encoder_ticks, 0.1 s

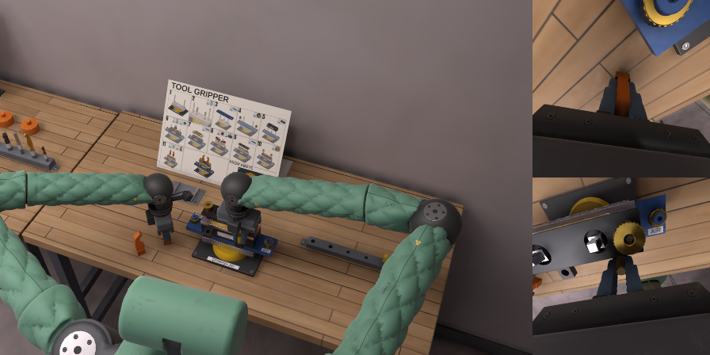R joints 103 17 -101 112 -82 79 93, 606 132 134, 1 0 -100, 0 -100 0, 14. L joints 111 69 -124 125 -93 74 1, 603 375 37, 0 0 -100, -80 -60 -1, 16. Torso joints 596. Base. Camera -379 -325 1566, 63 24 -74, 36 -93 0
3220,2239,899,3322,1117,2944,3108,14,3315,2837,636,3473,993,2894,2063,16,596,0,0,2048

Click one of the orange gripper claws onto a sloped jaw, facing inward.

3221,2239,900,3322,1118,2945,3108,0,3327,2842,647,3477,1006,2910,2061,0,595,0,0,2048
